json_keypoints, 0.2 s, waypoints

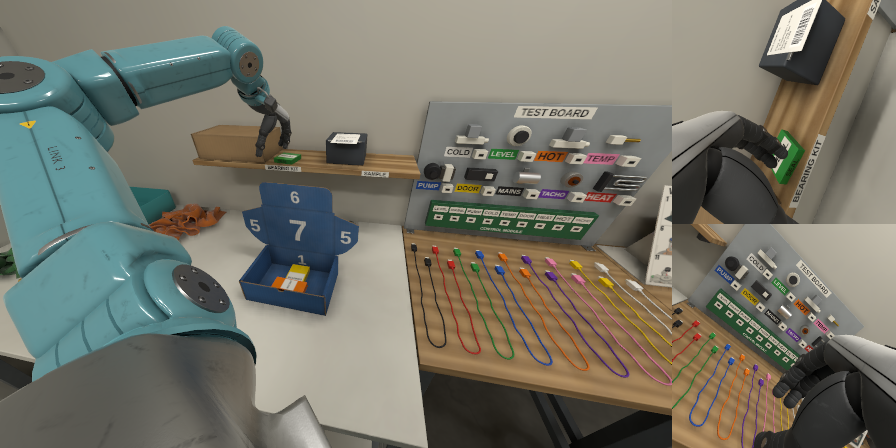R 524 -126 1088, 29 19 -94, 79 51 35, 36, tips 15 22 124, 21 72 125, 5 72 126. L 360 672 1176, -15 27 -95, -90 -45 2, 83, tips 15 2 125, 21 -95 125, 4 -96 125. Base. Head 54 34. Camera 136 72 1342, 49 67 -56, 81 -59 0
{"right": {"points": [489.2, -148.5, 1200.8, 502.1, -140.2, 1078.5, 546.1, -111.7, 1097.9], "thumb": [14.7, 21.5, 124.4], "index": [21.4, 72.4, 125.2], "middle": [4.5, 72.4, 125.7]}, "left": {"points": [378.3, 639.7, 1290.2, 314.4, 649.1, 1176.9, 406.2, 694.8, 1175.2], "thumb": [15.0, 2.3, 125.1], "index": [21.1, -94.9, 125.5], "middle": [3.9, -95.6, 125.4]}, "base": [0.0, 0.0, 0.000], "head": [0.942, 0.593]}

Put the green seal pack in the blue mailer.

{"right": {"points": [489.3, -148.9, 1201.9, 502.0, -140.7, 1079.6, 545.8, -112.0, 1098.9], "thumb": [14.9, 21.4, 124.4], "index": [21.4, 71.5, 125.1], "middle": [3.6, 71.6, 125.6]}, "left": {"points": [410.5, 677.4, 1288.9, 346.3, 683.8, 1175.2, 433.0, 741.0, 1176.9], "thumb": [15.2, 2.7, 125.4], "index": [21.1, -95.1, 125.9], "middle": [3.9, -96.0, 125.4]}, "base": [-0.1, 0.0, 0.000]}
